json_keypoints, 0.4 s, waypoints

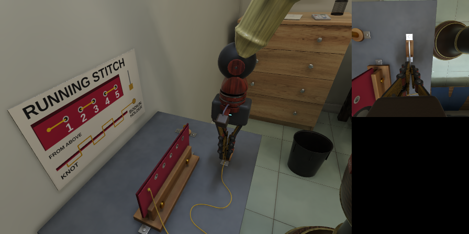R 520 145 67, 0 0 -100, -99 -12 0, 3. Camera 394 588 506, 46 -68 -57, -85 -53 -6
{"arm": {"points": [519.5, 145.1, 187.3, 531.0, 146.5, 67.4, 508.7, 143.8, 67.3]}}

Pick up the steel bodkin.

{"arm": {"points": [508.7, 226.1, 312.4, 517.3, 230.3, 192.4, 499.3, 221.4, 192.5]}}
